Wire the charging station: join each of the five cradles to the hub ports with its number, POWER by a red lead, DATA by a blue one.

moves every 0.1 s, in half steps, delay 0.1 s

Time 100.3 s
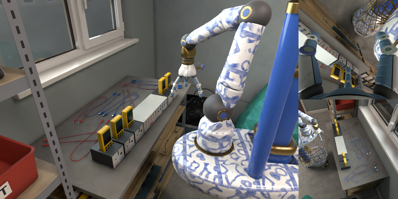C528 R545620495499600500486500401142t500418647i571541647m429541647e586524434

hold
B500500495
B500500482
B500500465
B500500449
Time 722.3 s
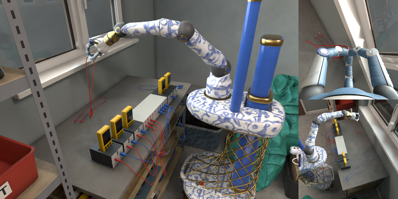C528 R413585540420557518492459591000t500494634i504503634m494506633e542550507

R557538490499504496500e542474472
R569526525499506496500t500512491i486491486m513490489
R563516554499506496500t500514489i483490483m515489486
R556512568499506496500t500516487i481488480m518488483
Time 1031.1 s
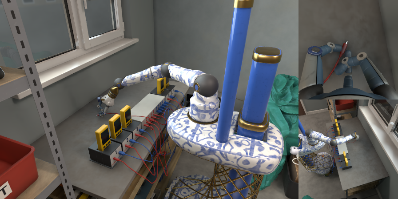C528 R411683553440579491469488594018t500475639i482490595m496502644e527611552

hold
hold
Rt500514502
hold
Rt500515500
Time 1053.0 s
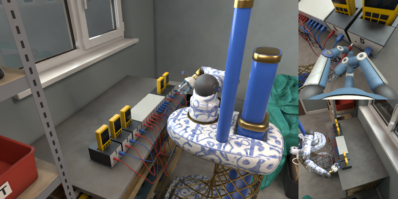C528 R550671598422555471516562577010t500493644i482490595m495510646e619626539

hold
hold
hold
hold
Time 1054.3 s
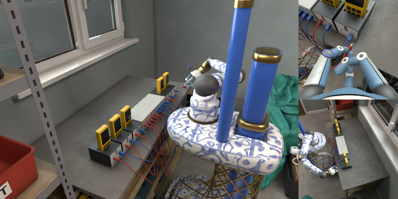C528 R565664616430571497534537587010t500493644i482490595m495510646e621615539

R490516614524512485500
R466528608530516480500
R452536597534522476500
R449534573534522476500
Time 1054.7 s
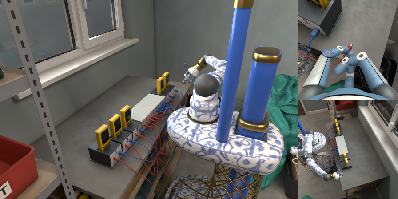C528 R562668640440578518546515588010t500493644i482490595m495510646e609614549

R452530549530518480500
R459522530524514485500
R469516516518510490500
R482508507510506494500
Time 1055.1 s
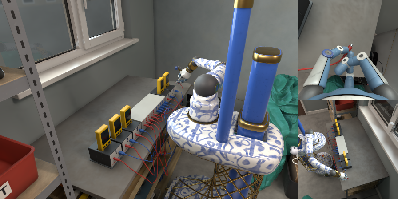C528 R554674651455580540556491582010t500493644i482490595m495510646e608613549

hold
hold
hold
hold
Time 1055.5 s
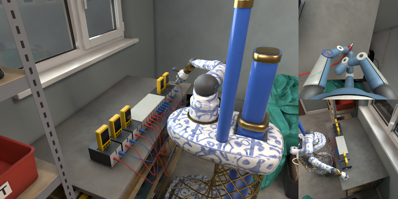C528 R553674652457579543558487581010t500493644i482490595m495510646e608612549

R500516500
R500528500
R497526500
R499516498
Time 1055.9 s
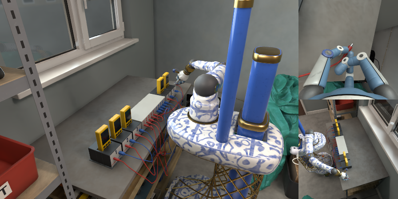C528 R553678652457579543558487581010t500493644i482490595m495510646e607615550

R500508500
hold
hold
hold
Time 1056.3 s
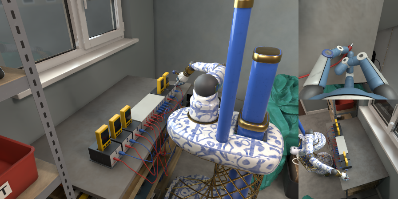C528 R552680652457579543558487581010t500493644i482490595m495510646e607616550

hold
R500500500
R500504500
R500506500
R500506500
R500506500
R500506500
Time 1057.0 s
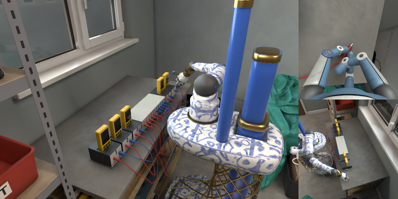C528 R552681652457579543558487581010t500493644i482490595m495510646e607616550

R500506500
R500506500
R500500500
hold
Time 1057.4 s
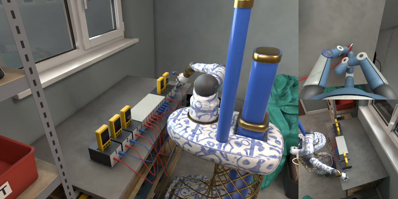C528 R552682652457579543558487581010t500493644i482490595m496510646e606617550

hold
hold
hold
hold
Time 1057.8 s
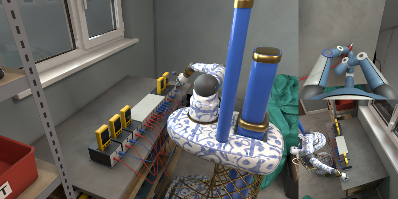C528 R552682652457579543558487581010t500493644i482490595m496510646e606617550

Rt500496499m503491496
Rt500489498m492505499
Rt500486501m490502500
Rt500487500m490501499
Rt500487499m488502501
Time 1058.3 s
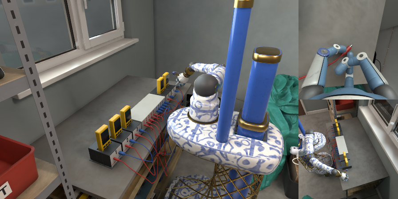C528 R552682652457579543558487581021t500481644i482490595m489511645e606617550

Rt500487499m491501502
Rt500487499m488503505
Rm488502505
R502502499m489501505
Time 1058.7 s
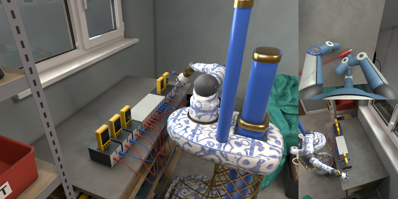C528 R552681652457579543558487581034t500465643i482490595m485511645e606616550

Rm488501505
hold
Rm486501505
Rm485502504
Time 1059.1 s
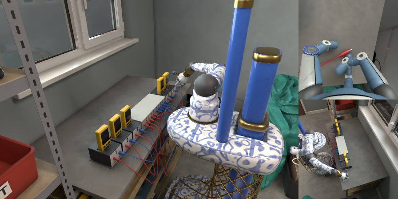C528 R552681652457579544558487581036t500463643i482490595m484511647e607616550

Rm483503504
R500502500m482504503
R500500500m483504502
R502498499
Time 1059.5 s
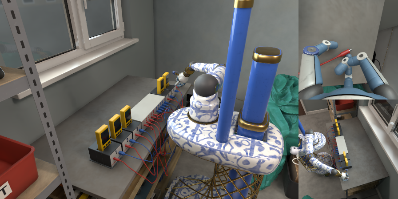C528 R552680652457579544558487581038t500463643i482490595m481511647e607616550

R502498499m488504501
Rm493503501
R500502500m500502501
Rm507500501
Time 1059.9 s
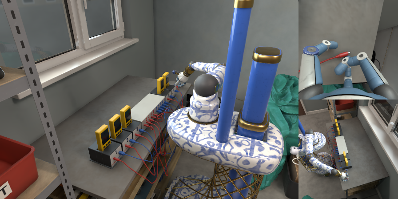C528 R552680651457579543558487581041t500462643i482490595m476513647e607615549

Rm512499501
Rt500501499m513499500
Rm506497499
Rt500502499m498497499
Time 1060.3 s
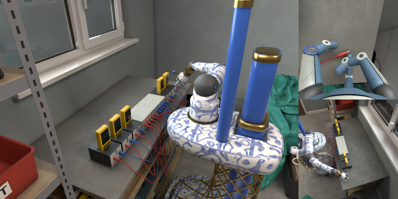C528 R552680652457579543558487581035t500463642i482490595m487513648e607616549

Rt500500499m509489496
Rm509491497
Rt500499500
hold
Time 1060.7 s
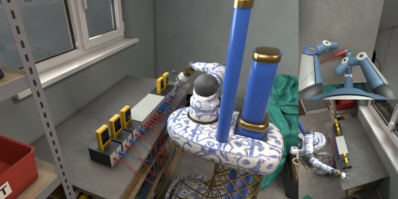C528 R552680651457579543558487581027t500463641i482490595m494504645e607616550

hold
hold
Rt500499500
hold
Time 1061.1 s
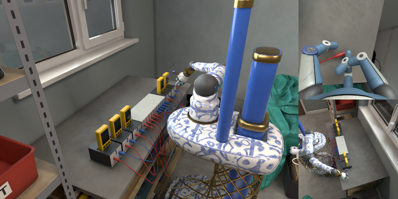C528 R552680651457579543558487581026t500463641i482490595m496502644e607616550

hold
hold
R500488500
R500478500
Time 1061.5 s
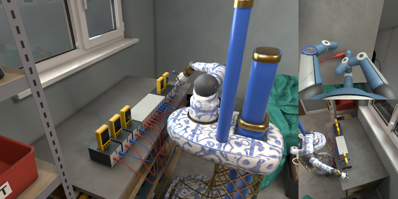C528 R552680651457579543558487581026t500462641i482490595m496502644e607615549

R500482500
hold
hold
hold
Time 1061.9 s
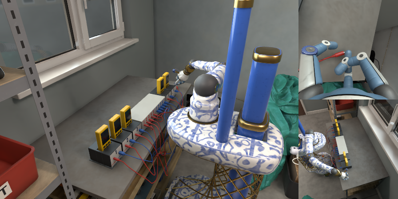C528 R552677652457579543558487581026t500462641i482490595m496502644e607614549

R500500497500508500500
R502500493500518500500
R505498490502526499500
R505498488502532499500
